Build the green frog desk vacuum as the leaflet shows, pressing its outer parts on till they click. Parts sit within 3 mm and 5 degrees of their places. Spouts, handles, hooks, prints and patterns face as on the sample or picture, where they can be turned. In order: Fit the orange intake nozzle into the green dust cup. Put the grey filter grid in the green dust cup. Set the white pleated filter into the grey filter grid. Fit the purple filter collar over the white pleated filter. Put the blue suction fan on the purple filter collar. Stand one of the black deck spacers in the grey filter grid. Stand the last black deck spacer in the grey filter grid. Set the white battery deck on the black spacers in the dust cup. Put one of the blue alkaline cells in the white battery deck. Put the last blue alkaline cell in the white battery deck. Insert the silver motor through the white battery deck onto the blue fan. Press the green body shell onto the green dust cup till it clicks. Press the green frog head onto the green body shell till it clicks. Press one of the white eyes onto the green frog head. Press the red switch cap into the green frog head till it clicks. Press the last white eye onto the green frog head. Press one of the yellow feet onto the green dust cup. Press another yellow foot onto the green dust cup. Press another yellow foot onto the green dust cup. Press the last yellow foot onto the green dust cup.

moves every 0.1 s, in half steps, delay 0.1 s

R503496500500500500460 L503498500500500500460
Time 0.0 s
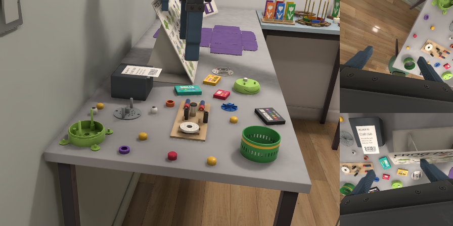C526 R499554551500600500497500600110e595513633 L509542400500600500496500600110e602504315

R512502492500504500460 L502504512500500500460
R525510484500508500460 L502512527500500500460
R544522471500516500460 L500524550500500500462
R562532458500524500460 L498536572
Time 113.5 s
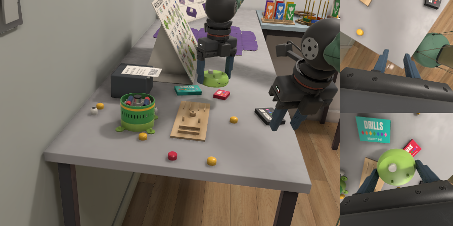C526 R536600511501600500587499549088e589532628 L565590423493593537598500521038e630531293

R420478437500468503500e437496420
R421478438498468501500e440498417
R421478438498468501500e443496414
R417478436498468501500 Le491504505
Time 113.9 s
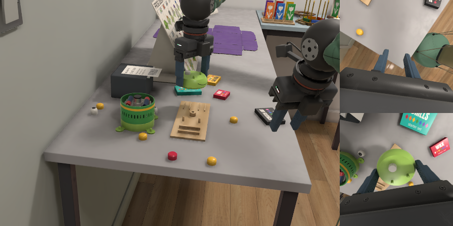C526 R518596497501600500572500569088e576530612 L565590423493593537598499521038e630531293

R419478438500468503500e449496412
R423484440501468502500e454494408 Le491510505
R419476435500468500500
R420482437498468501500
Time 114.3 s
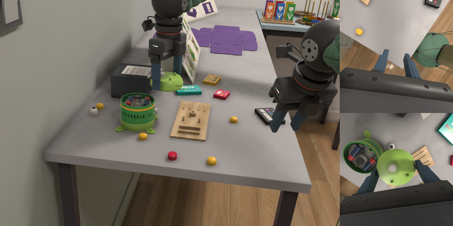C526 R500591482501600500553499585088e566529594 L564590423493593537598499521038e630532293

R431500446500472503500
R441508455500476503500
R459518470498482501500
R481526487498490501500
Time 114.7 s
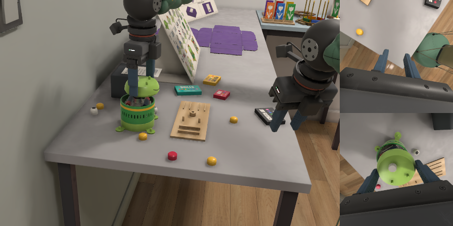C526 R484593470501600500534500594088e558529574 L565590423493593537598499521038e630531293

R497522500
hold
R504500505500500500500
hold
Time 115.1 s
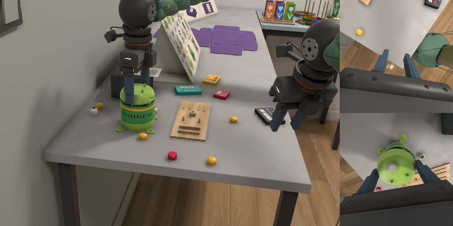C526 R484596470500600500532500595088e558531573 L565590423493593537598499521038e630531293

hold
R501496502
hold
R501494504
hold
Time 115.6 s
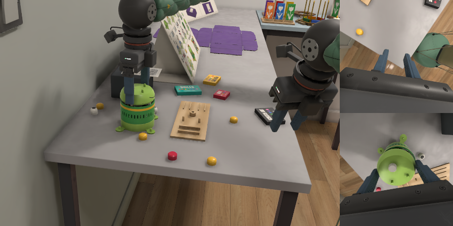C526 R484596470501600500532500595088e558531573 L565590423493593537598499521038e630531293

hold
hold
R503500503
R502500506502498499500
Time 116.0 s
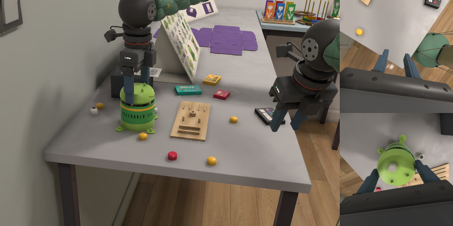C526 R484596470501600500532500595088e558531573 L565590423493593537598499521038e630531293

R504500507507498496500
R502500506513500497500
R503500503
R503500500503500500500
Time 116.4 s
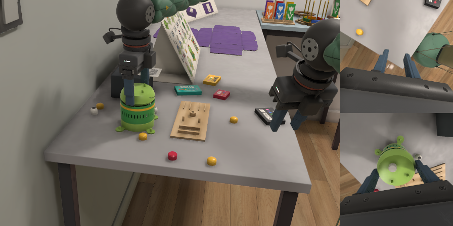C526 R484597471503600506532494595088e557530571 L565590423493593537598499521038e630531293

R501500502
R501500502
hold
R502498499
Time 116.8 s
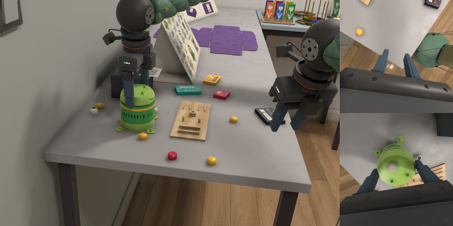C526 R484597471503600506532493595088e557530570 L565590423493593537598499521038e630531293

R502500499493500501500
R503502500487500503500
R501502504490500503500
hold
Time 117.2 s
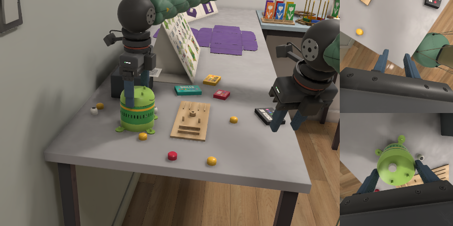C526 R484598470501600500532500595088e558532573 L565590423493593537598499521038e630531293

R504498502498500501500
R506500500
R504506502
R501512502
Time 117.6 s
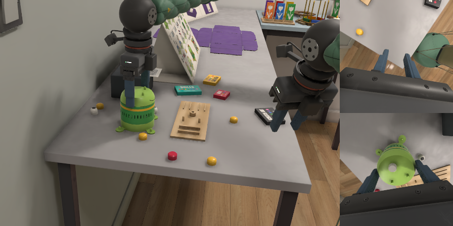C526 R484598470500600500532500595088e558532573 L565590423493593537598499521038e630531293

R501518502
R501524502
R501530502
R503534503
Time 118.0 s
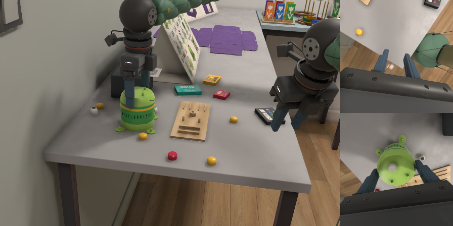C526 R484599470500600500532500595088e558533573 L565590423492593537598500521038e630531293

R503534503
hold
hold
R503516503
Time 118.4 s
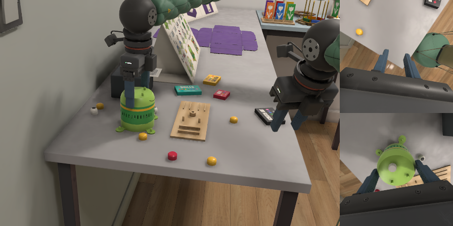C526 R484599470500600500532500595088e558533573 L565590423493593537598500521038e630531293

R503502503499500498511
R503500503
hold
hold
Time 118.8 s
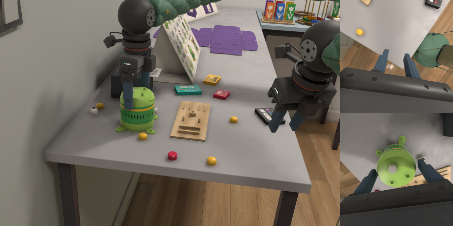C526 R483600470501600500532500595099e558533573 L564591423493593537598499521038e630531293

R504486502
R504474502
R501462502
R494454505503506503500
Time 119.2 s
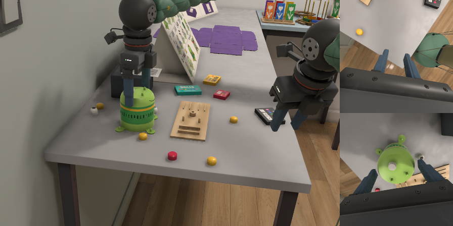C526 R484596470501600499532500595099e558532574 L565590423493593537598500521038e630531293

R484456509502516506500
R466474516502524509500
R451498523503530510500
R444514524506532510500
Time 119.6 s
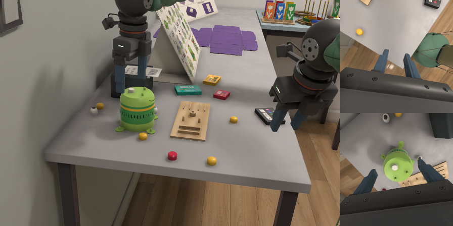C526 R478590473496600502544500590099e558527573 L565590423493593537598499521038e630531293

R444520524506532510460
R446522522506532510460
R448524525508534509460
R450526524509534511460
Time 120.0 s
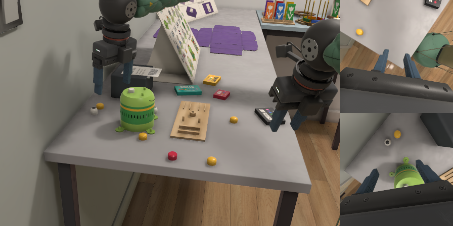C526 R465595478490599508565500576080e556528568 L565590423493593537598499521038e630531293

R451528523509532511467
R456532522509532508500
R464538520509532508500
R479536512508524506500
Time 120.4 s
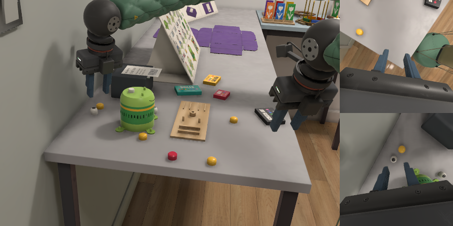C526 R455602482488598518582499557037e555531560 L565590423493593537598499521038e630531293

R492528506504514505500
R500514506503506503500
hold
R503496500
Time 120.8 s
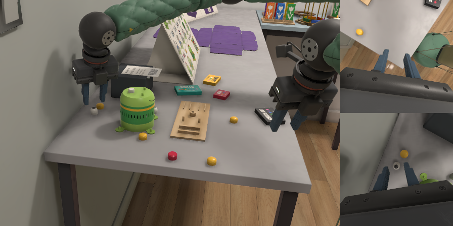C526 R452608484487597523587500549037e554534555 L565590423493593537598499521038e630531293

hold
hold
hold
R501514502
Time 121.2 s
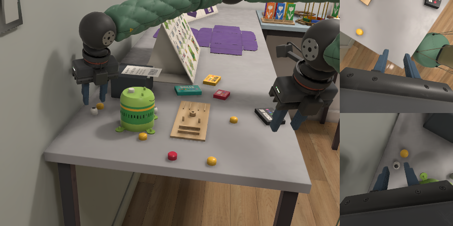C526 R452608483487597523587500549037e554534555 L565590423493593537598499521038e630531293

R500530500
R500536500
R501530502
R504518502
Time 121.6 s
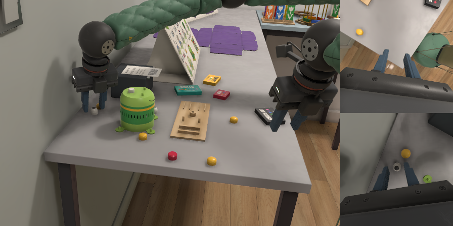C526 R452614483487597523587500549037e554536553 L565590423493593537598499521038e630531293

hold
hold
R503496503499500498464
hold
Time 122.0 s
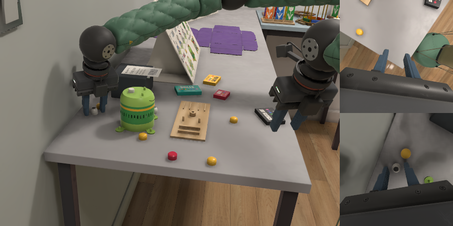C526 R452616483487597523587500549037e554538553 L565590423493593537598499521038e630531293

R501500502
hold
hold
R503498503
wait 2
R503478503
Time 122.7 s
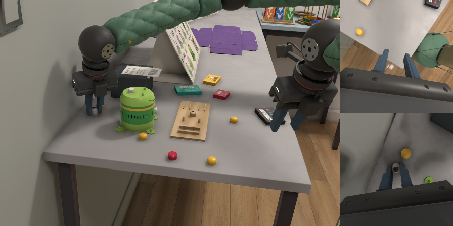C526 R452616483488597522587499549019e554538553 L565590423493593537598499521038e630531293

R504454502
R509424498
R519408494
R534402487
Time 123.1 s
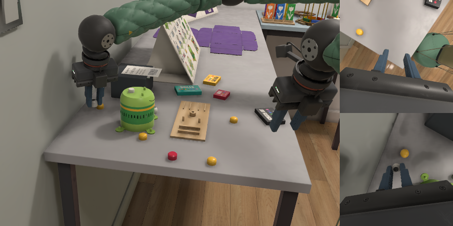C526 R453607483488597522587500549019e554533555 L565590423493593537598499521038e630531293

R549410477
R567424467
R583444461
R593464455
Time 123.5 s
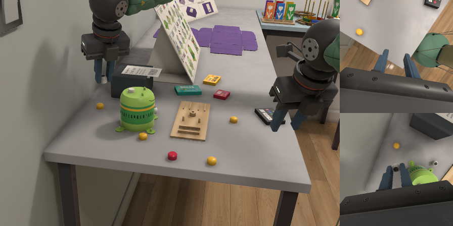C526 R462588478487597522587500549019e555523560 L565590423493593537598499521038e630531293

R596480456
R586498459e499498493
R572512465e497508487
R544524481
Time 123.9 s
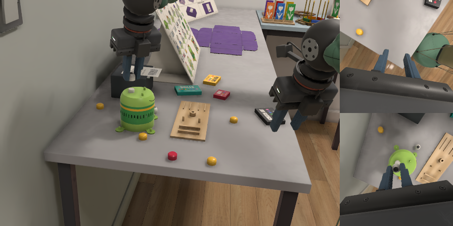C526 R482584468487597522587500550019e556519564 L565590423493593537598499521038e630531293

R520526493
R506518500
hold
R503496500498500501500
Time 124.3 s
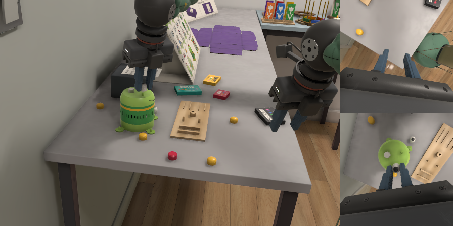C526 R487589465488597522587499549019e555522564 L565590423493593537598499521038e630531293

hold
hold
R503500503
R501504502
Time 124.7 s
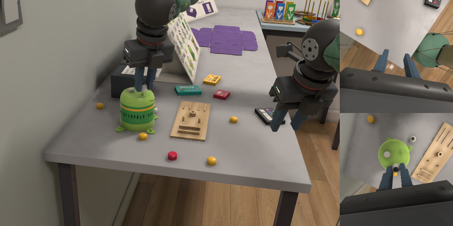C526 R487589465488597522587500549019e556522564 L565590423493593537598499521038e630531293

R501504502
R501504502
R503504503
R504506502
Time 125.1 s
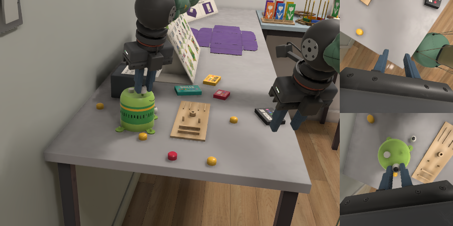C526 R487590465488597522587500549019e555523564 L565590423493593537598499521038e630531293

R504504502
R501506502
R501508502
R501510502
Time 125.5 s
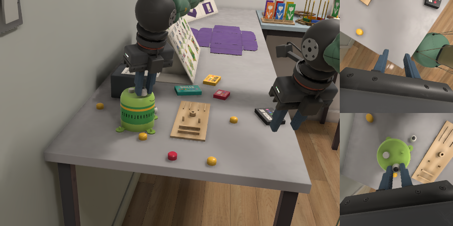C526 R487592465488597522587500549019e555524564 L565590423493593537598499521038e630531293

R501514502
R503520503
R503526503
R501530502
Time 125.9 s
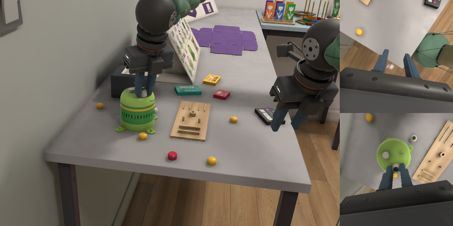C526 R487592465487597522587500549019e555524564 L565590423492593537598500521038e630531293

hold
hold
R503514503
R503502503499500498510
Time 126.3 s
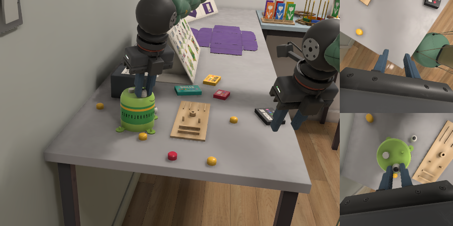C526 R487593465487596523587500549019e555524563 L565590423493593537598500521038e629531293

R503498503499500498505
hold
hold
hold
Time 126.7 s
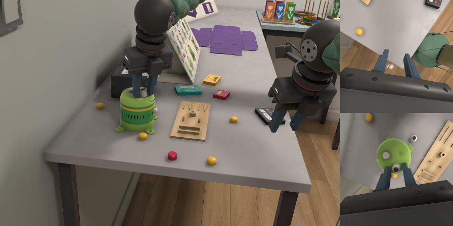C526 R487593465488597522587500549024e555524563 L564590423493593537598499521038e630531293

hold
R503494500
R501480502
R503466500
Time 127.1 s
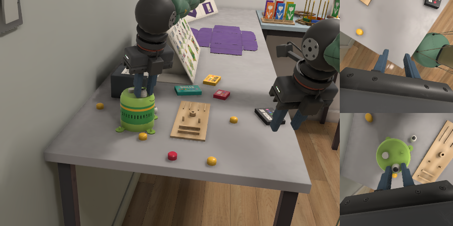C526 R487592465488597522587500549024e555524564 L565590423493593537598499521038e630531293

R510464487496500498500
R521476469493500495514
R533500449490500495500
R541522431488500495500
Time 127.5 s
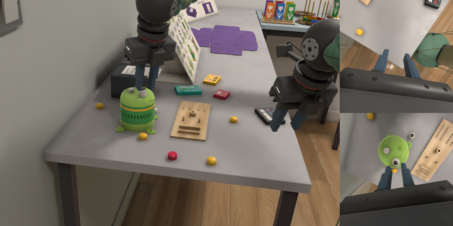C526 R489587462489597520587500549024e555522563 L565590423493593537598499521038e630531293

R546538422486500493500
R545542420486500493500
R546548422486500493500
R544550428486500493500
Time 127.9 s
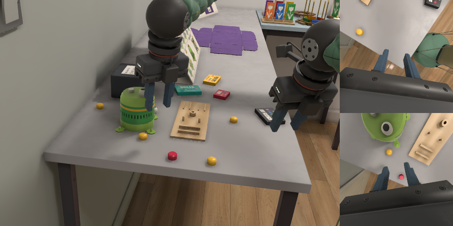C526 R498594445494599511587500549038e554529555 L565590423493593537598499521038e630531293

R539550441488500492500
R528546455489500493500
R516538476492500496500
R506526492
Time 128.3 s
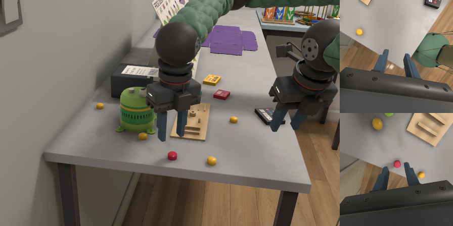C526 R506606431499600502587500549038e553538548 L565590423493593537598499521038e630531293

R504514499497500500500
hold
hold
hold
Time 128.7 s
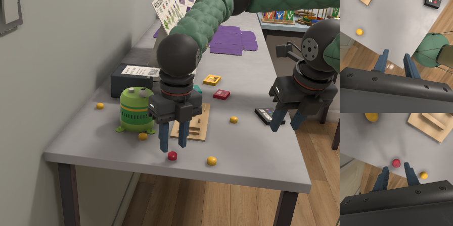C526 R507610430500600500587500549038e554541548 L565590423493593537598499521038e630531293

R501510504
R501524504
R501530504
R503524503
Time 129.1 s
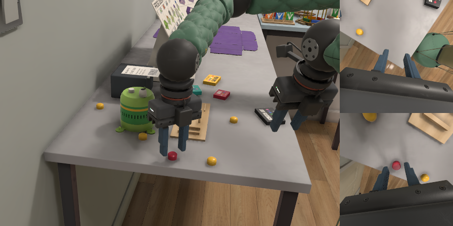C526 R507613430500600500587500549038e554543548 L565590423493593537598499521038e630531293

R501512502
hold
hold
R504496502500500500462
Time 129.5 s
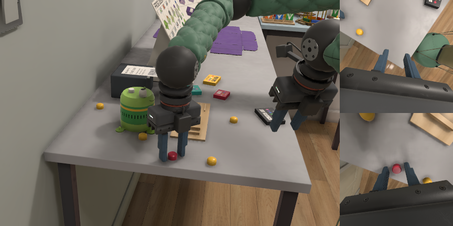C526 R506616430500600500587500549038e554545547 L565590423493593537598499521038e630531293

hold
R501498502
hold
hold
hold
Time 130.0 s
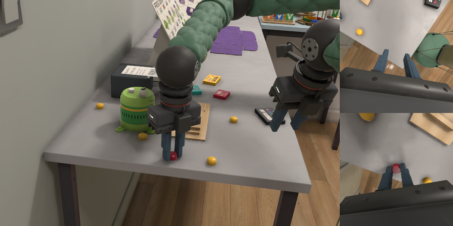C526 R507616430500600500587500549021e554545547 L565590423493593537598499521038e630531293

hold
R503480503
R498458507
R487436522
R478426539
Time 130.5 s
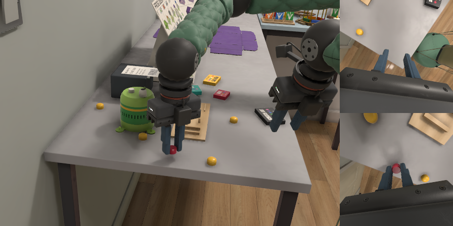C526 R506611431500600500587500549021e554543548 L565590423493593537598499521038e630531293

R467422554
R461428565
R456434572
R454440573
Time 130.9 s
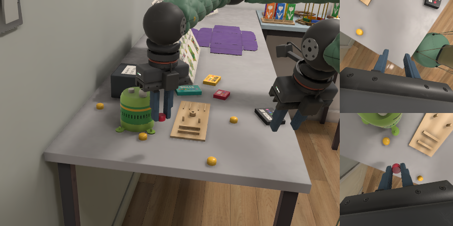C526 R498595443500600499587500549021e554535556 L565590423493593537598499521038e630531293

R450444577
R451450575
R453460574
R454472573
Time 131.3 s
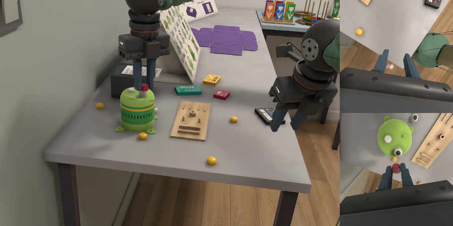C526 R487584459500600500587500549021e556529566 L565590423493593537598499521038e630531293

R465498558
R477522541
R487534522
R498528507
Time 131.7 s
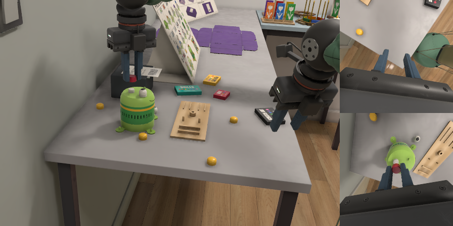C526 R480586471500600500587500549021e557528571 L565590423493593537598499521038e630531293

R503514500
hold
hold
hold
R504502502
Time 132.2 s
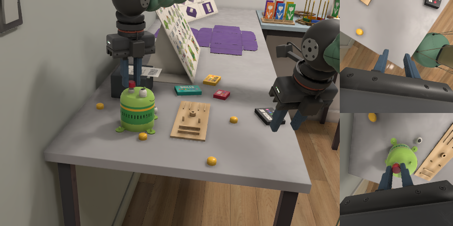C526 R479589471500600500587500549021e557530572 L565590423493593537598499521038e630531293

R504504502
R503506500
R501504502
R501506502
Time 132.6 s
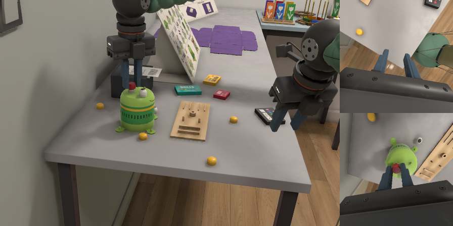C526 R480590471500600500587500549021e557531572 L565590423493593537598499521038e630531293

R501504502
R504504502
R504504502
R501508502
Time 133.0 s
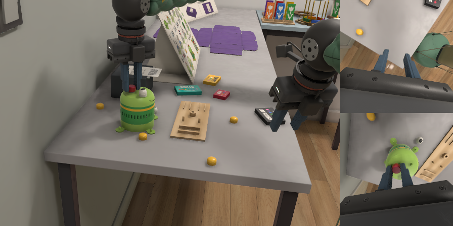C526 R480592470500600500587500549021e557532572 L565590423493593537598499521038e630531293

R501510502
R503516503
R503522503
R503528503
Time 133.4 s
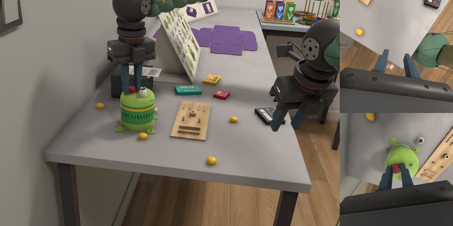C526 R480593470500600500587501549021e557532571 L565590423493593537598500521038e630531293

R501530502
R503532503
hold
hold
